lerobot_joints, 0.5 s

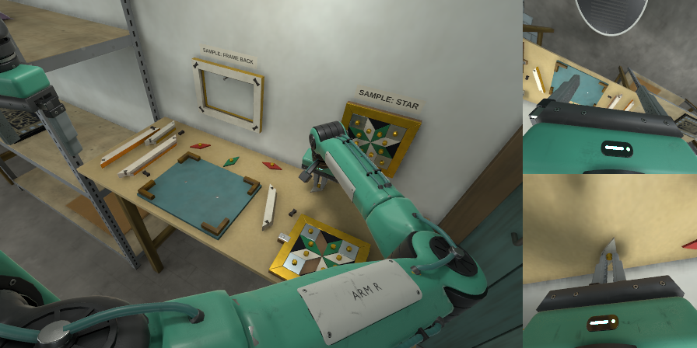R joints 63 56 -68 82 65 -76 45, 686 -454 761, 24 -8 -97, 33 94 0, 11. L joints 112 27 -80 126 -63 94 -79, 356 49 1060, 0 0 -100, 0 100 0, 110. Torso joints 536. Camera 83 -368 1325, 72 12 -68, 20 -98 4
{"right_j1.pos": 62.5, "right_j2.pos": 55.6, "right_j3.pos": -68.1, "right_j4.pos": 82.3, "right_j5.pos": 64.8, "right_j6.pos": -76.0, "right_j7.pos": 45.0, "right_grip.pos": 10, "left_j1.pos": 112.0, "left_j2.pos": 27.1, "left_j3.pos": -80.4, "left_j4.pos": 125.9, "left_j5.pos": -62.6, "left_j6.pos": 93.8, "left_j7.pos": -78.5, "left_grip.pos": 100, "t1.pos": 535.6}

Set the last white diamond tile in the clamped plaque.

{"right_j1.pos": 63.7, "right_j2.pos": 59.4, "right_j3.pos": -66.5, "right_j4.pos": 87.9, "right_j5.pos": 67.2, "right_j6.pos": -78.2, "right_j7.pos": 40.8, "right_grip.pos": 0, "left_j1.pos": 112.1, "left_j2.pos": 27.0, "left_j3.pos": -80.4, "left_j4.pos": 126.0, "left_j5.pos": -62.6, "left_j6.pos": 93.8, "left_j7.pos": -78.5, "left_grip.pos": 100, "t1.pos": 535.7}
